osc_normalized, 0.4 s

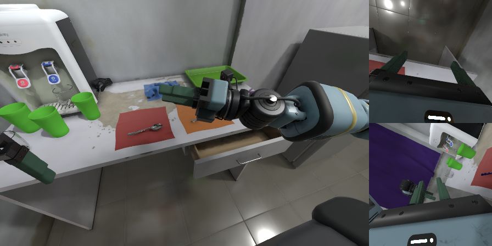R 506 -62 360, 44 89 10, 55 -18 -82, 30. L 420 242 282, 0 0 -100, 0 100 0, 110. Base. Head -17 43. Camera 244 -24 515, 70 -22 -68, -29 -96 0

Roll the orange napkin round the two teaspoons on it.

[-0.253, 0.038, -0.295, -0.524, -0.545, 0.388, 0.45, 0.000, 0.000, 0.000, 0.000, 0.000, 0.000, -1.00, 0.000, 0.000, 0.000, 0.000, 0.000]
